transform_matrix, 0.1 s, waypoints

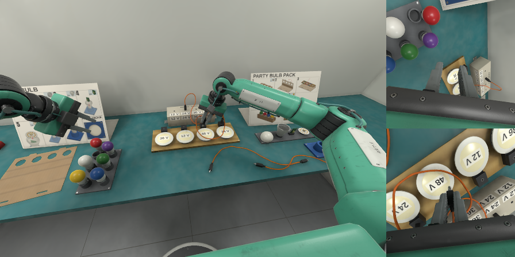R 639 -146 114, 14 26 -95, 32 90 30, 11. L 553 293 219, 49 -24 -84, 72 -43 54, 28. Base. Camera 137 -12 539, 73 -11 -68, -15 -99 0
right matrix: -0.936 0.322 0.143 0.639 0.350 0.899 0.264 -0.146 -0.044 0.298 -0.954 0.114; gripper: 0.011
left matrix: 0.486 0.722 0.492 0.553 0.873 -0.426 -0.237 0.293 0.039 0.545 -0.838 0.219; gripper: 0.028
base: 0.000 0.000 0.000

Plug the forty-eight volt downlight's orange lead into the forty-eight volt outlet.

right matrix: -0.853 0.108 0.510 0.718 0.194 0.974 0.120 -0.173 -0.484 0.202 -0.852 0.139; gripper: 0.000
left matrix: 0.486 0.722 0.492 0.553 0.873 -0.426 -0.238 0.293 0.038 0.545 -0.837 0.219
